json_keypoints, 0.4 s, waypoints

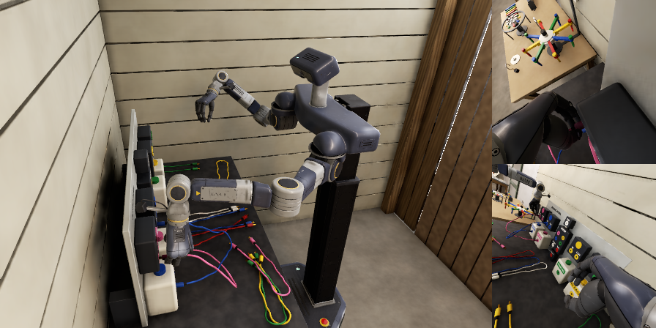R 408 -428 334, 12 33 -94, 76 58 30, 24, tips 15 27 124, 24 66 125, 6 67 126, -10 40 66, -21 39 59. L 640 359 235, 18 -42 -89, 4 -90 43, 8, tips 13 -33 124, 25 -56 126, 5 -55 125, -10 -42 56, -22 -42 51. Base. Camera 620 1152 1014, -22 -83 -51, -97 25 2
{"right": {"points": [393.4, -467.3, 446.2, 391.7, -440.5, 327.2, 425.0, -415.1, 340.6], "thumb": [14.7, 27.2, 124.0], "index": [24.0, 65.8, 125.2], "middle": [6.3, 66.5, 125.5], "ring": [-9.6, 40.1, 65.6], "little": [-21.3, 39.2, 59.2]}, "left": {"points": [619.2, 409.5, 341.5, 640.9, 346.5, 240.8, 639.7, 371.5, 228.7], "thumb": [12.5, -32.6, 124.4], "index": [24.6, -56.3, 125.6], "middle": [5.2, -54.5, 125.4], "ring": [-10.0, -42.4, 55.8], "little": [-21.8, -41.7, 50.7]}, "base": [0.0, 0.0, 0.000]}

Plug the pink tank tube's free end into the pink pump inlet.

{"right": {"points": [394.1, -467.6, 445.8, 392.4, -440.8, 326.8, 425.7, -415.3, 340.2], "thumb": [14.9, 27.0, 124.0], "index": [24.0, 65.4, 125.2], "middle": [6.2, 66.1, 125.5], "ring": [-9.6, 40.0, 65.7], "little": [-21.4, 38.9, 59.2]}, "left": {"points": [628.5, 405.8, 345.1, 650.7, 346.3, 242.8, 649.9, 364.2, 234.1], "thumb": [17.5, -55.5, 116.4], "index": [22.0, -45.8, 120.8], "middle": [5.1, -43.6, 119.9], "ring": [-10.1, -42.6, 55.7], "little": [-21.4, -41.7, 50.6]}, "base": [0.1, 0.0, 0.000]}
